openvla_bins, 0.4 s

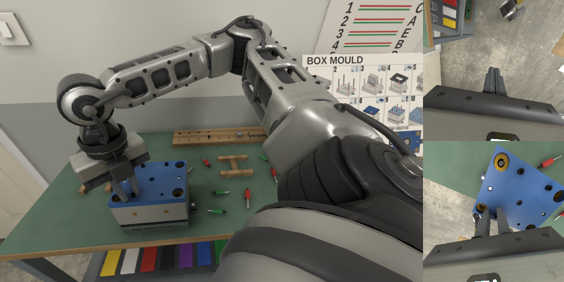R -176 108 369, 0 80 60, 72 -42 55, 16. L -392 253 34, -1 80 60, 17 59 -79, 0. Base. Head -54 36. Camera 445, 0 -80 -60

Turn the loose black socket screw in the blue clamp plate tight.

136 123 134 126 105 111 34 128 128 128 128 128 128 12 128 128 128 128 128
